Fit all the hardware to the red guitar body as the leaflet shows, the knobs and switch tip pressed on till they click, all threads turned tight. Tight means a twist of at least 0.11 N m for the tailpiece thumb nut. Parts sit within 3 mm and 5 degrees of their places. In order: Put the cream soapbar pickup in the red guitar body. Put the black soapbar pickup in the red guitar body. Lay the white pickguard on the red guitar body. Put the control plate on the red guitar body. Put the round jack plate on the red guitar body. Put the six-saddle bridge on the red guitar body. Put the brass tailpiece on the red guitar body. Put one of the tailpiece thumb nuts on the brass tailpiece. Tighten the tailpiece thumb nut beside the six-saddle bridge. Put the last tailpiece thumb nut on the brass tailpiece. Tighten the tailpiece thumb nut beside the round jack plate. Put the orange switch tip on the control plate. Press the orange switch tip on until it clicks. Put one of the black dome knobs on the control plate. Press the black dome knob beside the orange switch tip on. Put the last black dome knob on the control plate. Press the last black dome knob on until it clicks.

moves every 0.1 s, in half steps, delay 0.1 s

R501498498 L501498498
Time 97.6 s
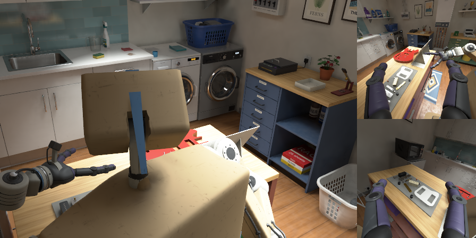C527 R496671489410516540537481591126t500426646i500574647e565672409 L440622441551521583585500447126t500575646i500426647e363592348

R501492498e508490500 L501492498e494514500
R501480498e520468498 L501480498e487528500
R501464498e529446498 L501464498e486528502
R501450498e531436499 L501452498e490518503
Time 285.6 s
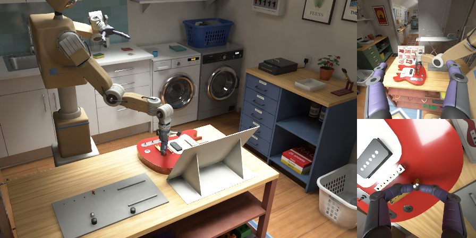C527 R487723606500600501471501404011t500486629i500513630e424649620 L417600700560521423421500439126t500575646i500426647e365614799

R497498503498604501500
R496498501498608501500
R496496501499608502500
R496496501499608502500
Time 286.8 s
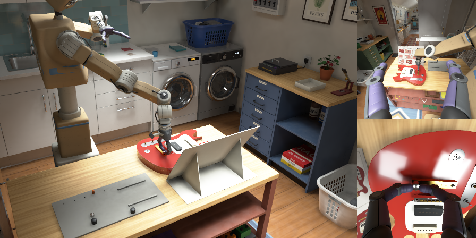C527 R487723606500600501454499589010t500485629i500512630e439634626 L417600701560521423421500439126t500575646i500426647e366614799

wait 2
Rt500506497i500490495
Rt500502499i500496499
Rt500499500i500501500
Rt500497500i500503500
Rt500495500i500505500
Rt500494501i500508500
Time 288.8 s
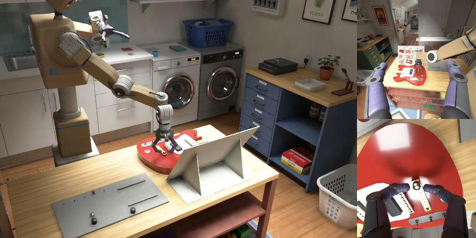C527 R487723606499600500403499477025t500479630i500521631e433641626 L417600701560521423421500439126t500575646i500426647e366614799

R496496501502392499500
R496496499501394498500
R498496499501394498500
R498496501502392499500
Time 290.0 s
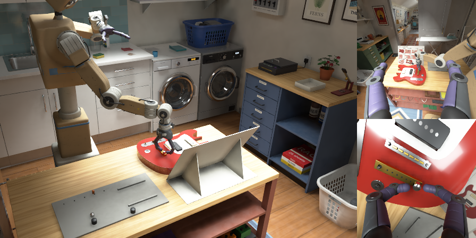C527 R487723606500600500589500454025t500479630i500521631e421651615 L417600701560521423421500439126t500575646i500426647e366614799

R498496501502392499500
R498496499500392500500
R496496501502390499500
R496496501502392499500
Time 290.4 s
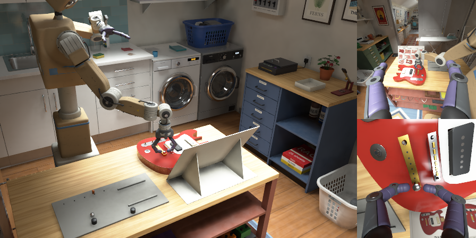C527 R487723606500600499594501534025t500479630i500521631e422650611 L417600700560521423421500439126t500575646i500426647e366614799

R496496501502392499500
R498496501500392500500
R498494501500394500500
R496494501502394499500
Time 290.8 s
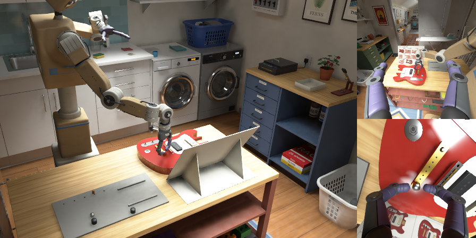C527 R487723606500600499539500592025t500479630i500521631e425647606 L417600700560521423421500439126t500575646i500426647e366614799

R496496501502392501500
R496496499501394502500
R496494499500398500500
R496494501500436500500
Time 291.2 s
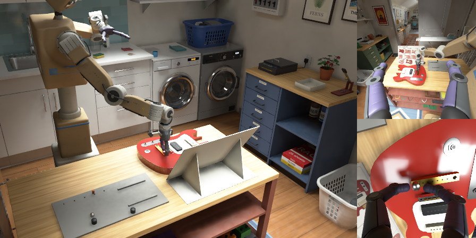C527 R487723606500600500461500592025t500479630i500521631e430641602 L417600700560521423421500439126t500575646i500426647e365614799

hold
R496496501502498499500
hold
hold
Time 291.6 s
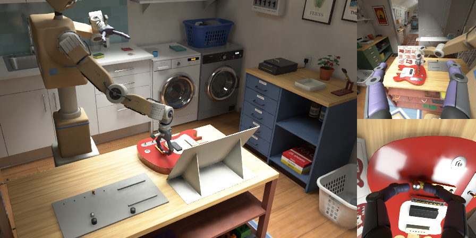C527 R487723606500600500437500577025t500479630i500521631e431639601 L417600701560521423421500439126t500575646i500426647e365614799

R496494501
hold
hold
hold
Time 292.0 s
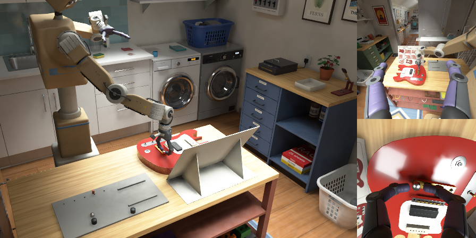C527 R487723606500600501437500578025t500479630i500521631e431639601 L417600700560521423421500439126t500575646i500426647e365614799

R496498501t500505500i500495500
R496498501498500499500
Ri500495500
R496496501t500503500i500495500
Rt500498500i500495500
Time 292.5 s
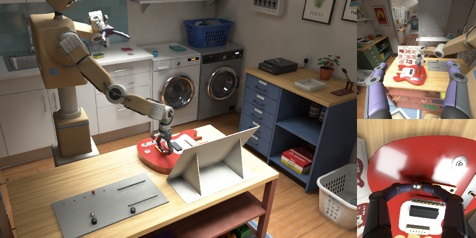C527 R487723606500600499437501578017t500483630i500517631e431639601 L417600700560521423421500439126t500575646i500426647e365614799

R496496501500508500500t500499499i500497498
R496496501500546500500t500503497i500493495
R496496501500586500500t500507496i500488492
R498496501500606500500t500507496i500488492
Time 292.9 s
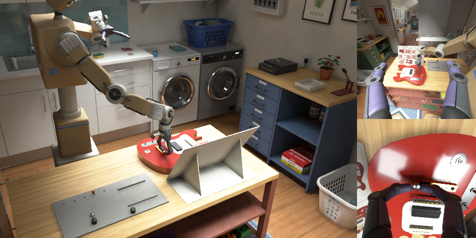C527 R487723606500600499448501585014t500483629i500514630e430640601 L417600701560521423421500439126t500575646i500426647e365614799

R498496501500608500500t500508497i500487494
R496494501499610498500i500487494
R496494501499610498500e476528524
R496496501499608498500i500487493
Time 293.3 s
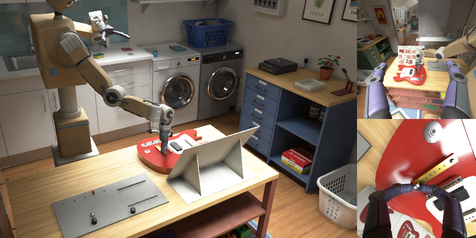C527 R487723606500600500526500596011t500485629i500513630e427644604 L417600700560521423421500439126t500575646i500426647e366614799

R496498501500608500500
R496498501500610500500
R496496501499608498500
R496496501498608499500
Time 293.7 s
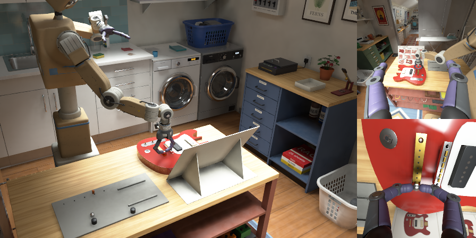C527 R488723606499600500589500546011t500485629i500513630e423649609 L417600701560521423421500439126t500575646i500426647e366614799

R496498501498608499500
R496496501499610498500
R497496503499608498500
R497496503498608501500
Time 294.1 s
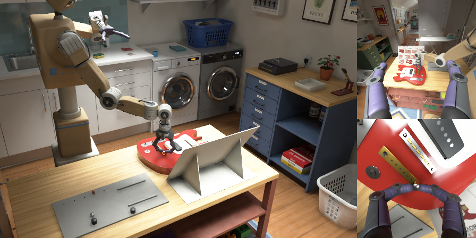C527 R487723605500600500594500467011t500485629i500513630e421651614 L417600700560521423421500439126t500575646i500426647e366614799

R497496503498610501500
R497498503498610499500
R497496503498608499500
R497496503498606499500
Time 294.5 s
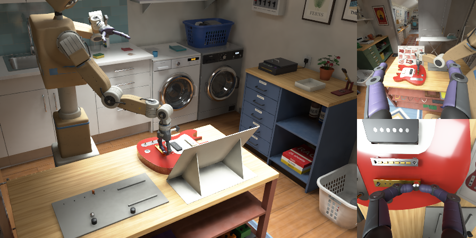C527 R487723605500600500540500408011t500485629i500513630e422651618 L417600700560521423421500439126t500575646i500426647e366614799

R497496503498608501500
R499496502498610501500
R499496502498608501500
R499496502498608499500
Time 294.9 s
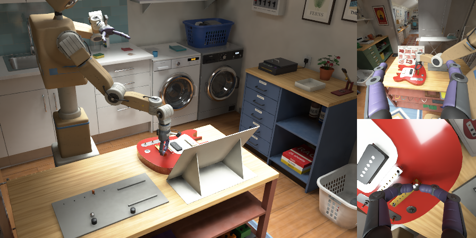C527 R487723605500600501461501408011t500486629i500513630e426647622 L417600700560521423421500439126t500575646i500426647e365614799

R499496502498606501500
R499496502498608501500
R499496502498610501500
R498496501498606501500
